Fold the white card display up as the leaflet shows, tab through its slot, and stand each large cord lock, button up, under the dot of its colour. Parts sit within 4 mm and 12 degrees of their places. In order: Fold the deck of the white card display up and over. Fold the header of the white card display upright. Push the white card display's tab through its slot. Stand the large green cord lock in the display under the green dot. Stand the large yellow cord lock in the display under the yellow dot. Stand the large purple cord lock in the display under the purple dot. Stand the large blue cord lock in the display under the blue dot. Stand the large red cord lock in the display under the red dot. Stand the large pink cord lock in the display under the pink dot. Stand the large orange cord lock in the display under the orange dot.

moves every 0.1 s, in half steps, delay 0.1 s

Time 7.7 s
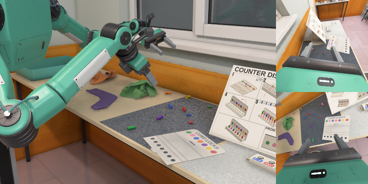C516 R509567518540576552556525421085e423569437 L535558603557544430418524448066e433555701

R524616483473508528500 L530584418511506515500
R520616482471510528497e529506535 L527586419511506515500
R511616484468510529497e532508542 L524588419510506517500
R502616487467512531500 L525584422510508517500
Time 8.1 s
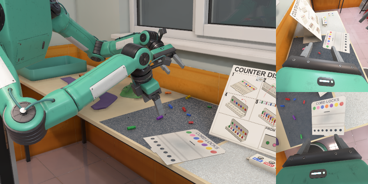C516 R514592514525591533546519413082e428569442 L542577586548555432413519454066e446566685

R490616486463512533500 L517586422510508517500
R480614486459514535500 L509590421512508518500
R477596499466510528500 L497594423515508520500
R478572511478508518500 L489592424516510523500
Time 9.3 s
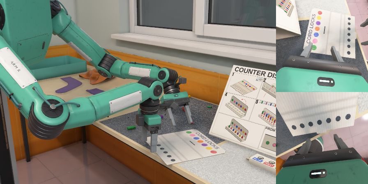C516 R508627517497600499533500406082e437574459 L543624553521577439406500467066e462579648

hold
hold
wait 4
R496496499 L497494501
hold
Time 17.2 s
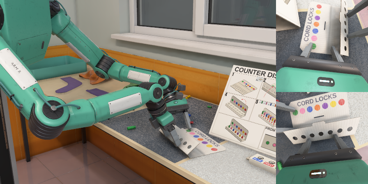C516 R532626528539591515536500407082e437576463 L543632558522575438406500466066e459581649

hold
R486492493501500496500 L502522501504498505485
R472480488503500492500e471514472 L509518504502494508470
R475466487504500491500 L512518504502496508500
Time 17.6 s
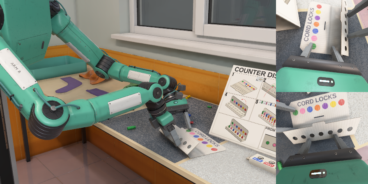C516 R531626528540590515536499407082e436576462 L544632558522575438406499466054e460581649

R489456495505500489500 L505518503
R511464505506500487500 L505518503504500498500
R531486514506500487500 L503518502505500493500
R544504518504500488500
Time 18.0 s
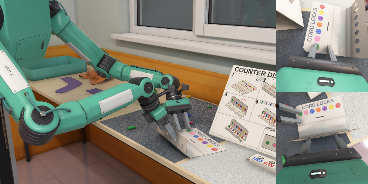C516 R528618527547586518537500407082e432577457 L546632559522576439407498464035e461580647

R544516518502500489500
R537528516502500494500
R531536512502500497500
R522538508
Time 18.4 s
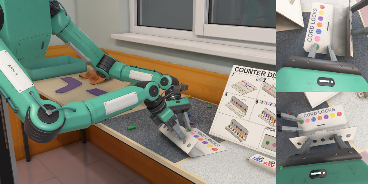C516 R537621530552583520537500407082e435578462 L546632559523576439407499464035e460581648

R512536504 L500516500504500501510
R504532501 L502504501
R500526500 L500490500503500499527
R496516499500500500500 L506476502502500501500
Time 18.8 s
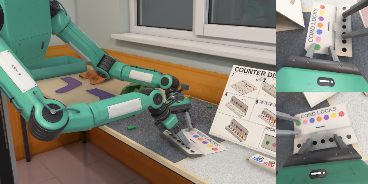C516 R540628531553582521537500407082e435579466 L546632559523576439407499464046e461580648

L515466503499500504533
L521470505498500506500
L522480503498500506500
L514488500498500503500
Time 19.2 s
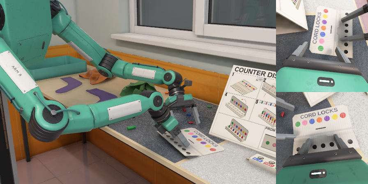C516 R540629531554582521537499407082e435579466 L549627560521577439407497464100e463578647

L504496501499500502500
hold
hold
hold
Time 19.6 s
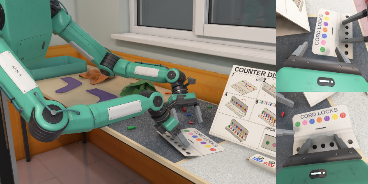C516 R540629531554582521537499407082e435579466 L552626560519576438407495464100e465577646

R495512497 L492512497
R497516498 L488526496
R495516497 L486528495500498500500
L489520498e497504498
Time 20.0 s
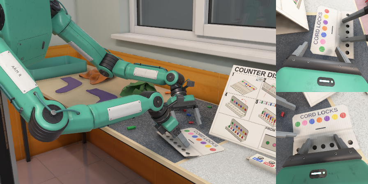C516 R541630531554581521537499407082e435579466 L550629560520576438407495464100e464578646

L491512496
L491506496
L487502494
L487498494
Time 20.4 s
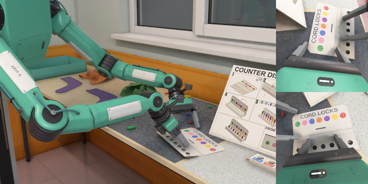C516 R541630531554581521537499407082e435579466 L548631559520576439407495463100e463579646

L487496494
L489494495
L492492494
L492490494
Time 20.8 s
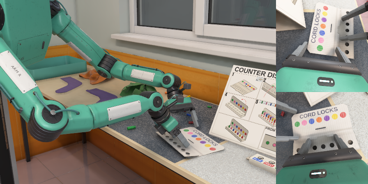C516 R540630531554582521537499407082e435579466 L547630559521576439407496463100e462580647

L492480494
L492472494
L490462493
L487458491
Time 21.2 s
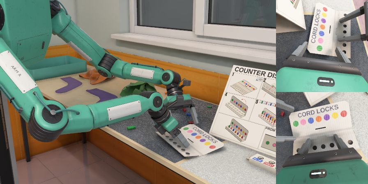C516 R540630531554582521537499407082e435579466 L547626559521577439407496463100e462579648

L481456489
L476456489
L473458486
L475466487e502492511
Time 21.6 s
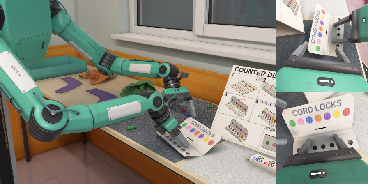C516 R540630531554582521537499407082e435579466 L543617557521577439407495463100e462578651

L493488495
L515510506
L529528510
L533536513
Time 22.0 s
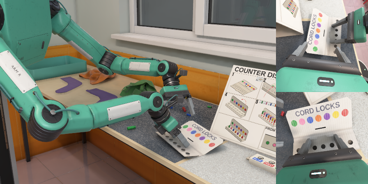C516 R540630531554582521537499407082e435579466 L543617557520576439407495463100e463577652

L530540513
L523540509
L514524505
L504508501
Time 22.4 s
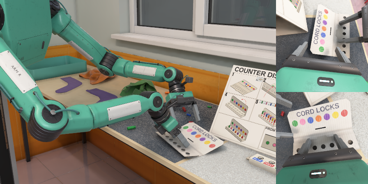C516 R540630531554582521537499407082e435579466 L549625559520576439407495463100e464577648

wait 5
L500500500
hold
hold
hold
R497516498 L489506495500498500500
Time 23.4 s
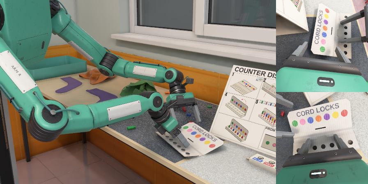C516 R540630531554582521537499407082e435579466 L550625559520576439407495463100e464577647

L480508494
L476500493
L480480494
L478466490
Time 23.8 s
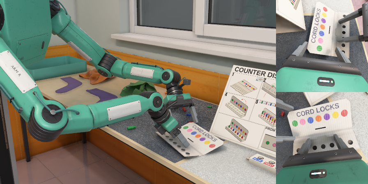C516 R540630531554581521537499407082e435579466 L546625558521576439408495462100e462579648

L470460487
L456458482
L447464478501500503500e492500519
L440486478501500498500
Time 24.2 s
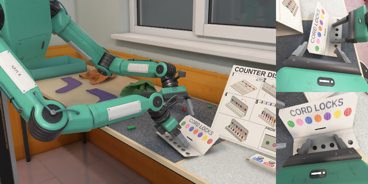C516 R540630531554582521537499407082e435579466 L540616556522576439408496462100e461578652

L440512481503500495500
L449538486502502497500
L462552488501502498497
L475558490
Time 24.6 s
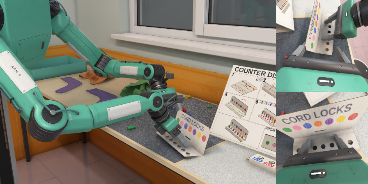C516 R540630531554581521537499407082e435579466 L530619553524577441408500462098e456581655

L486556493500500500497
L491546496
L494534498
L497518498
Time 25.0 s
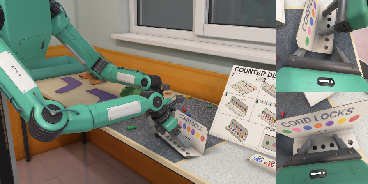C516 R540630531554581521537499407082e435579466 L527630552525577441408500462094e452585653

hold
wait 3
R497514498501500503500 L497498498500500500497
R498512499501498503500 L495498497
R500512500 L497498498501500498500e505496503
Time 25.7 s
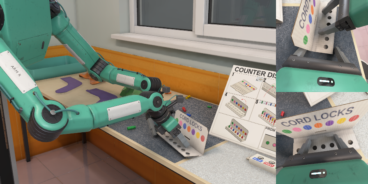C516 R540630531554581521537499407082e435579466 L527631552525577441408500462094e451586653

R503510502 L497498498502500497497
R506508502
R508508503 L500498500501500498497
R503504502 L503498502
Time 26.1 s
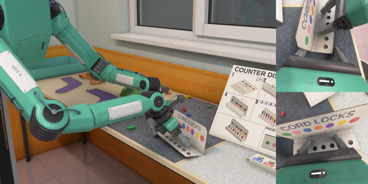C516 R541630532553582521538499407082e436579467 L526631552526577441408501462089e452585654

R501502503 L504498501500502500497
R497498501502498501500
R494492501 L500498500500500500497
R489484498
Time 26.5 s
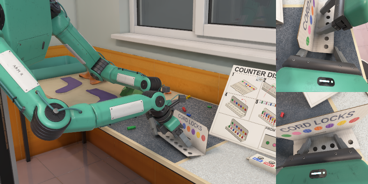C516 R542630532553582521538499408082e436579467 L527631552525577441407501462083e452585653

R486474495 L497498501499500497497
R485474494 L499498502501500496500
R486476495 L500498500502500497497
R491486496 L502498501
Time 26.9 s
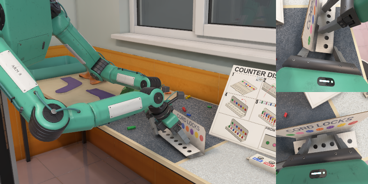C516 R540626531553582522539500408082e436578465 L527631552526576441407502462078e452585654

L502500501501500498497
hold
L500502500500498500497
hold
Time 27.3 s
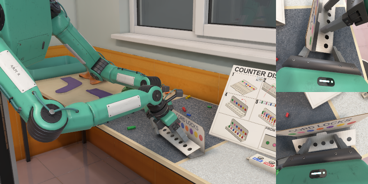C516 R539624531553582522539500408082e435578463 L527631552527577441407503463074e452585654

hold
L497502501501500498497
hold
hold
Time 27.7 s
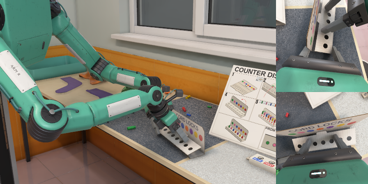C516 R539624531553582522539500408082e435578463 L528631552527577442408503462071e452585654

hold
R503498499 L500500500499500502497
R506500499500498500500 L503500499498498503497
R507500500 L504500498499498502497
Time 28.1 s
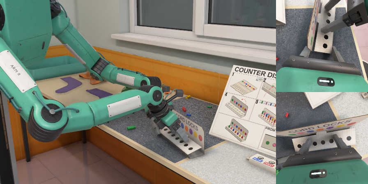C516 R539624531553582522539500408082e435578464 L528631552527576441408502461069e452585654

L503498499
L500500500500500500497
hold
L500500500501500498497
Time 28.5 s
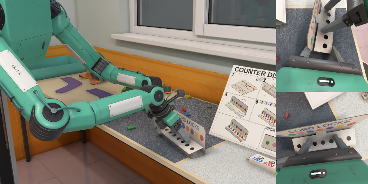C516 R540624531552582522539500408082e436577464 L529631552526576441408501461067e452585653

L500500500501500498497
L498500499501500498497
hold
L498500499500500500497
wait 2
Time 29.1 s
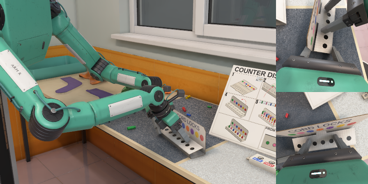C516 R540624531552582522539500408082e436578464 L529631552527576441408502461067e452585653

R500502500 L498500499501500498500
R503504499500498500500 L499500497502500497500
R503506499 L499502497502500497500
R501510498
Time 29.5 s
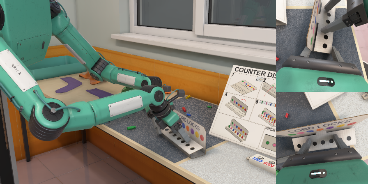C516 R541624531552582523540500408082e436577464 L529631552528576442408503460067e452585653

R500512500 L498502499
R500514500
R500516500
R500516500 L499500497502500497508
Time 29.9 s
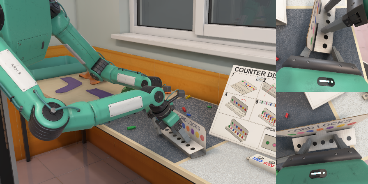C516 R541625531553582523540500408082e436577464 L529631552527576441408502460067e452585653

R500518500
hold
R500516500 L498500499501502498500
R500514500 L498498499
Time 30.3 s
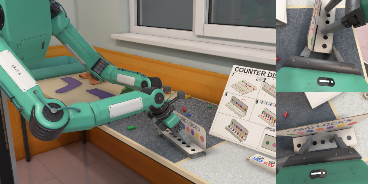C516 R541626531552582523540500409082e436578464 L529631552528577442408503460067e452585653

R500512500 L498498499500502500508
R500510500
R500506500
R498500499 L498498499500500500508
